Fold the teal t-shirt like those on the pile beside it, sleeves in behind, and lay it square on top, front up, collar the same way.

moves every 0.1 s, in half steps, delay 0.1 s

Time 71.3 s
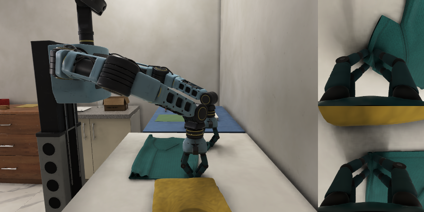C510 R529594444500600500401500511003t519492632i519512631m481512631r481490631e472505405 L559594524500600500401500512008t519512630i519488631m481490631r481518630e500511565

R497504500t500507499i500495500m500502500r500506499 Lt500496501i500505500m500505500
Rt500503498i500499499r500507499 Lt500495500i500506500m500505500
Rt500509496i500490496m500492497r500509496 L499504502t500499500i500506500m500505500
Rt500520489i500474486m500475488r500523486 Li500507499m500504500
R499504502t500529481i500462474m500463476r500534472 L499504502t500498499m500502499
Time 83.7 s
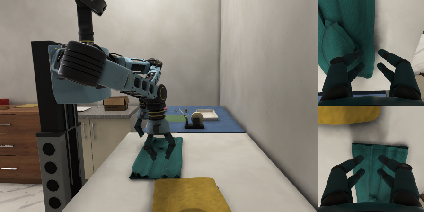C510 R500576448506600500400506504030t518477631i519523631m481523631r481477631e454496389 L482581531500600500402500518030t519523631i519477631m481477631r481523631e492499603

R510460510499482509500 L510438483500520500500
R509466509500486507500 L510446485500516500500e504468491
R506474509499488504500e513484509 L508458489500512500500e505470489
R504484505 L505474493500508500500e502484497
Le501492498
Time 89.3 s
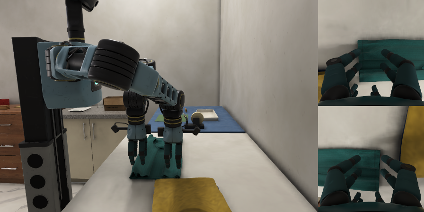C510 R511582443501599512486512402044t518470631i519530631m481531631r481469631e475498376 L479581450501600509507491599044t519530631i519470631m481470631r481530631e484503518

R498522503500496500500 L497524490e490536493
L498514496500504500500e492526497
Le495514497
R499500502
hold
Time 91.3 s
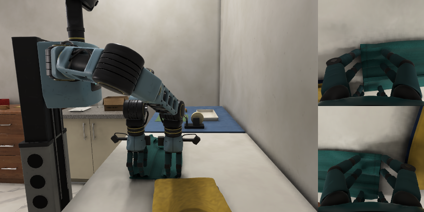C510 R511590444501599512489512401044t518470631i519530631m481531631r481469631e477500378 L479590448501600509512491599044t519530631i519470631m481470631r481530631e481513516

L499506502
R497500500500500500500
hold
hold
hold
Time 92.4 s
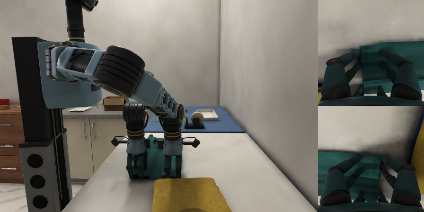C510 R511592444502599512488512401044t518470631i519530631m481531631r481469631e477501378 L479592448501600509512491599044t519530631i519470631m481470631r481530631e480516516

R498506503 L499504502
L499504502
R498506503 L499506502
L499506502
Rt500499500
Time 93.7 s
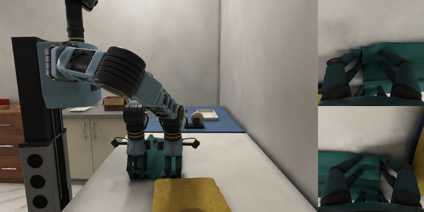C510 R511593444502599511488511401041t518471631i519529631m481530631r481471631e478502379 L479593447501600508512492599042t519529631i519471631m481471631r481529631e480516516

Rt500505500m500496500r500505500 Lt500495500i500504500r500495500
Rt500505500i500495500m500496500r500505500 L499502504t500495500i500504500m500504500r500495500
Rt500505500i500496500r500505500 Lt500495500i500504500m500504500r500495500
Rt500505500i500496500m500496501r500505500 Lt500495500i500504500m500504500r500495500
Rt500505500i500496500r500505500 L499504502t500495500i500504500m500504500r500495500
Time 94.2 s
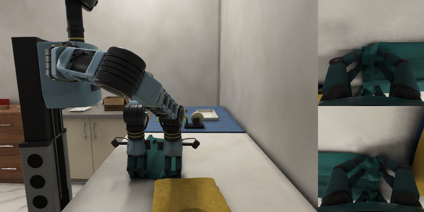C510 R511593444501599511488512401026t518480631i519522631m481526631r481479631e478502379 L479593448501600508512491599029t519522631i519476631m481477631r481522631e480516516

Rt500505500i500496500m500501500r500506500 Lt500495500i500504500m500504500r500495500
Rt500505500i500496500m500502500r500506500 Lt500495500i500504500m500504500r500495500
Rt500505500i500496500r500506500 Lt500495500i500504500m500504500r500495500
R497504500t500505500i500496500r500506499 Lt500495500i500504500m500499500r500495500
Rt500505500i500496500r500506499 Lt500495500i500504500r500495500
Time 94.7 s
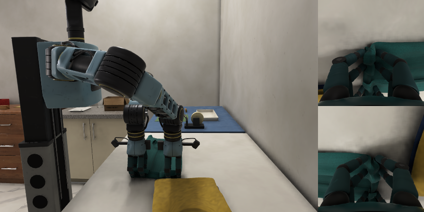C510 R511593444502599512488512401013t518487631i519517631m481526631r481486632e478502379 L479593448501600509512491599018t519516631i519482631m481482631r481516631e480516516

Rt500505500i500495500r500506500 Lt500499500i500504500r500495500
Rt500505500i500495500 Lt500501500i500504500r500495500
Rt500506500i500495500r500505500 L498504499i500499500r500494500
Rt500506500i500495500r500506500 Li500499500r500494500
Rt500507500i500494500r500506500 Lr500494499
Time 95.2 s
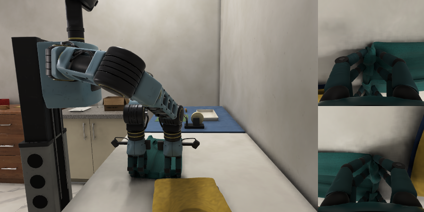C510 R511593444502599512488512401003t518493632i519512632m481526630r481492631e478502379 L479593448501600509512491599013t519514631i519485631m481480631r481510632e480516516

Rt500501499i500492499r500506500 L497504500498500499500r500494499
R498506499t500508496i500489496m500493499r500508496 Lt500490496i500516494m500515495r500484492
Rt500519489i500473485m500475492r500523485 Lt500480490i500531483m500531485r500471481
Rt500529482i500461472m500461482r500534473 Lt500473484i500539473m500540475r500463469
R497504500t500532479i500458467m500461478r500534471 L499502502t500476486i500535475r500465471
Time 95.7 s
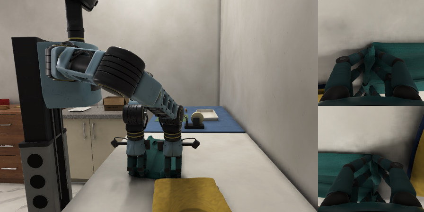C510 R511593444502599512488512401000t518494632i519511632m481521630r481500629e478502378 L479593448502600509512491599003t518510629i519490629m481484630r481503630e480516516

Lt500477486
hold
L499504502
hold
hold
hold
hold
hold
hold
hold
hold
L499504502
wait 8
R497496500 L500496500
R497488500497500500500 L500488500
R497474500494500501500 L500474500
R499460502494498501500 L497462500499500502500
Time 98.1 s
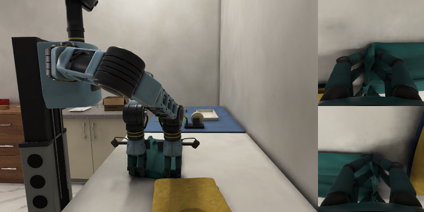C510 R511593444502599512488512401000t518495632i519510632m481520630r481502629e478502378 L479593448502600508512491599002t518509629i519491629m481484630r481503630e480516516

R497450500493498503500 L497450500
R498444499493498503500 L497444498497500500500
R497442498494500501500 L498442496497500500500
R498440496494500501500 L498440496497500500500
R498440496 L498440496497500500500
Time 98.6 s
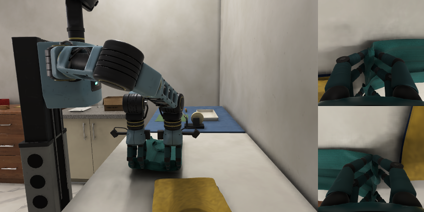C510 R511583443501600507489507401000t518495632i519510632m481520630r481502629e477498377 L479583447501600507512493599002t518509629i519490629m481484630r481503630e482512518

R496440495 L498440496497500500500
R497440493497500500500 L497442493497500500500
R497442493496500499500 L497442493497500500500
R497442493 L496442492497500500500e504472498
R497440493497500500500 L497440493497500500500e504472498
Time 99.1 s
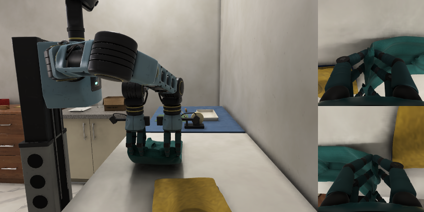C510 R510570442501600505489505401000t518495632i519510632m481520630r481502629e475493375 L479570446500600505512495599002t518509629i519490629m481484630r481503630e484507519

R497440493496500502500 L497440493496500499500e504472501
R496442495494500501500 L496442495496500499500e504472501
R496442495494500501500 L496442495494500501500e503478502
R497442493494500501500 L497440493494500501500e503476500
R497440493493500503500t500530479r500532472e497474500 L497440493494500501500
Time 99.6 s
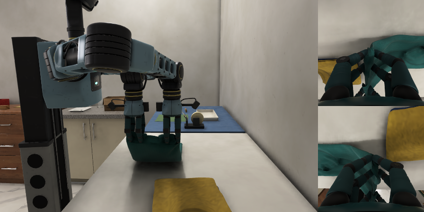C510 R510558440500600502488502401000t518496632i519510632m481521630r481502628e473489374 L478558444500600502511498599002t518509629i519490629m481484630r481503630e485501519

R497442493493500503500 L497442493494500501500
R498444496494500501500 L496444495494500501500
R498450496494500501500 L498450496
R497458498 L497460498496500499500
R497468498497500500500 L497470498
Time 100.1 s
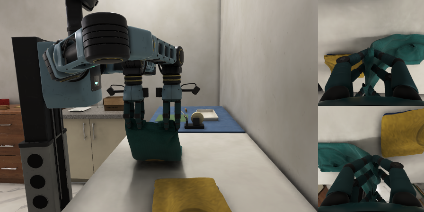C510 R510546438499600498488498401000t518496631i519511632m481521630r481502628e472484374 L478546442499600498511502599002t518509629i519490629m481484630r481503630e485496519

L498482499
L497490500
R499496502
hold
hold
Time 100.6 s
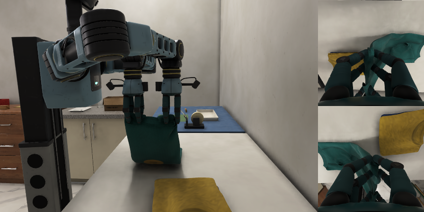C510 R510542438499600497488497401000t518496631i519511633m481521630r481502628e472483374 L478542441500600497511503599002t518509629i519490629m481484630r481503630e485495519

hold
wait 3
R499500509498498499500 L499500509
R500500517 L500500517497500500500
R501502530497500500500 L501502530
R501502540496500499500 L502502538496500502500
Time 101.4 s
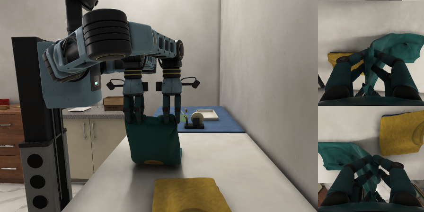C510 R510542439499600496489496401000t518496631i519511633m481521630r481502628e473483375 L478542443500600496511504599002t518509629i519490629m481484630r481503630e485495520

R501504547496500499500 L501504547
R500504552496500499500 L501504550497502500500
R502506553496500499500 L502506553496502499500
R502506556496500499500m500462478e538488551 L502506553
R502508556496500499500 L504508554494500501500
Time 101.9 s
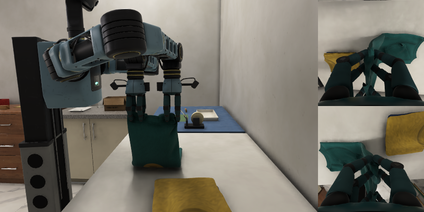C510 R511543448499600493489493401000t518497631i519511633m481521630r481502628e480481382 L479543451499600494512506599002t518509629i519490629m481484630r481503630e488497530

R502508556 L504508554
R504510554496500499500 L504510554496500502500
R504510554494500501500 L504510554496500502500
R504512554494500501500 L504512554494500501500
R502514556494498501500 L504514554494500501500
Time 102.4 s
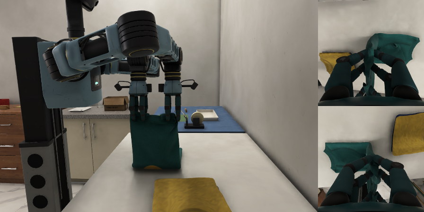C510 R512545460499599489488489401000t518497631i519511633m481521630r481502628e487480394 L480545463498599490512511599002t518509628i519490629m481484630r481503629e489500543

R504516554496498499500i500457466 L504514554494500501500
R504516554496500499500 L504516554494500501500
R503518551496500499500 L503518551
R503518551494500498500 L501520550494500501500
R503520548493500500500 L503520548494500501500
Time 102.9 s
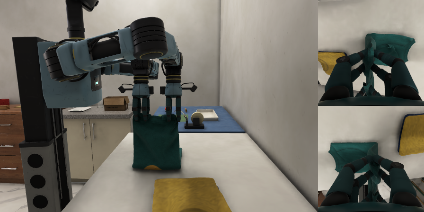C510 R513549471498599485489485402000t518497631i519512633m481521630r481502628e493481406 L482549475498599485512515598002t518509628i519490629m481484630r481503629e488503557

R503522548 L504522547494500501500
R502526546494500501500 L504522547494500501500
R503528544494500501500 L503526544494500501500
R502530543493500500500 L502528543494500501500
R502532543494500498500 L503532541494500501500
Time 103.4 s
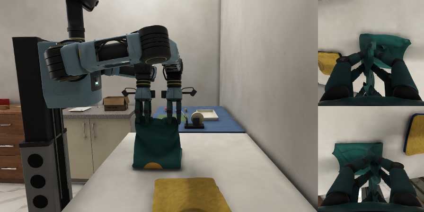C510 R515554481497598480489480403000t518497631i519512633m481521630r481503628e496484419 L483554484498598481511520597002t518509628i519490629m481484630r481503629e483507570

R503536541494500498500 L503534541494500501500
R502538538493500500500 L502538538494500501500
R503540537 L502540538494500501500
R502542536494498501500 L502540536493500500500t500478487
R501542533494498498500 L503540534493500500500
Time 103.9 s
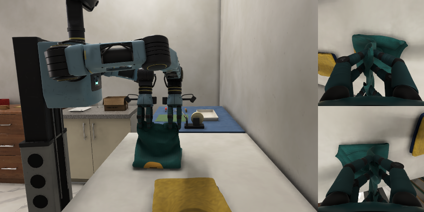C510 R516562490497597475489475404000t518497631i519512633m481521630r481503628e496489431 L484562493497597476511524596002t518508628i519490629m481484630r481503629e476511580

R501542530493498500500 L503542531493500500500
R500542527 L501542530494500501500
R501544523496500499500 L500542527494500501500
R501546520496500499500 L501542523494500501500
R501546520496500499500 L499546522494500501500e474508523
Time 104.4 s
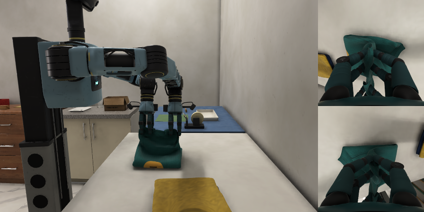C510 R516572496497595470489470405000t518497631i519512633m481521630r481503628e495495442 L484571500496596471511529595002t518508628i519490630m481484630r481503629e469514589

R501548520496500499500 L501548520496500499500e477508518
R499548519496500499500 L501548520496500499500
R500548514496500499500 L500546517496500499500
R499544512 L500542514494500501500
R500536507498500499500 L500534510
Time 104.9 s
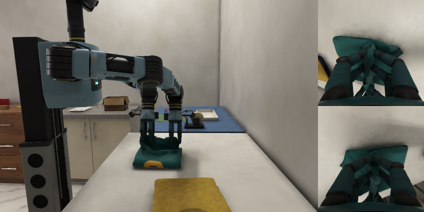C510 R517582500496594467489466406000t518497631i519512633m481521630r481503628e491503451 L485581504496595468511533594002t518508628i519490630m481484630r481502629e464516593

R499526504498500499500 L498526506497500500500
R499516502 L498514503498500499500
hold
hold
L498500499
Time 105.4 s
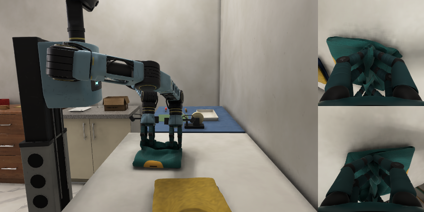C510 R517587502496594466489465407000t518497631i519512633m481521630r481503628e489507456 L485585505496594466511534593002t518508628i519490630m481484630r481502629e461518594

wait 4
R499500494 L499500494
R497500493
hold
L498498496
hold
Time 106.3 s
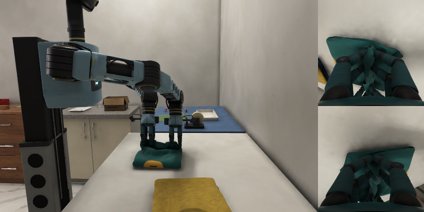C510 R517587501496594466489466407000t518497631i519512633m481521630r481503628e489507455 L485585505496594466511534593002t518508628i519490630m481484630r481502629e461518594

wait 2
Rt500525483i500460471m500464480r500527477 Lt500481489i500532478m500534479r500470476
R498500499503500500500t500509493i500478486m500477491r500508492 L498500499503500500500t500494497i500517491m500520491r500487491
R498500499506500499500t500488499i500502497m500495499r500484502 L498500499506500499500t500509502i500496500m500501500r500511501
R499498502508500499500t500481500i500512499m500502501r500475503 L500498500508500499500t500515503i500488501m500493501r500520502
R499498502511500498500t500479501i500515500m500505501r500474503 L499498502511500498500t500515503i500485502m500491502r500521502
R499498504513500499500t500489501i500511501 L499498504513500499500t500509501
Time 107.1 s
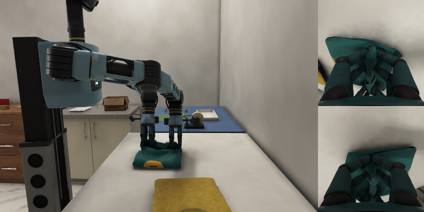C510 R517587501497595468489468406009t518487630i519513630m481518630r481491629e490507454 L485585505496595468511532594014t518516630i519486630m481484630r481511630e462518593

R500500507513500499500t500497500m500503500r500494500 L500498507514500498500t500502500i500495500m500496500r500505500
R501500508513500499500i500501500m500501500 L500498510514500498500i500499500m500499500
R500500510513500499500r500502500 L499498512514500498500i500501500
R500498510513500499500 L498500510511500498500r500499500
R499498512513500499500 L499500512511500498500
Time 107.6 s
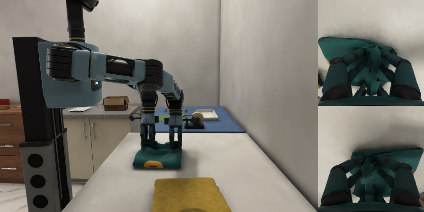C510 R517588503497597477489477403031t518476631i519523631m481523631r481476631e491506450 L485585507497597477511523597031t518524631i519476631m481476631r481524631e464518591

R501500513511500498500 L501500513511500498500
R501500516511500498500 L501498516511500498500
R502500518510500500500 L500498517510500500500
R501500523510500500500 L499500522510500500500
R500500524508500499500 L500500524510500500500
